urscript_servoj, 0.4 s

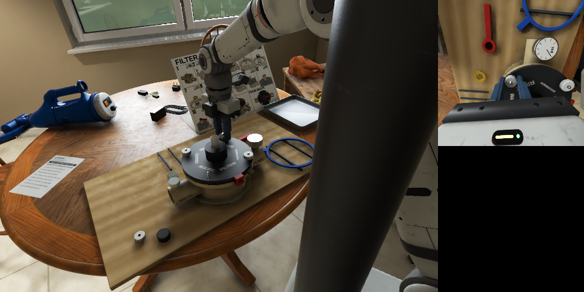R joints -66 30 89 0 61 80, 296 526 126, 0 1 -100, -25 -97 -1, 26. Torso joints 355. Base. Camera -214 145 529, 64 51 -57, 56 -82 -10
servoj([-1.1479, 0.5182, 1.5524, 0.0050, 1.0624, 1.3938])
rq_move(194)
set_torso([0.355])
set_base([0.000, 0.000, 0.0000])

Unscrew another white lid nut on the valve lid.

servoj([-1.1481, 0.5167, 1.5561, 0.0066, 1.0614, 1.2013])
rq_move(224)
set_base([0.000, 0.000, 0.0001])
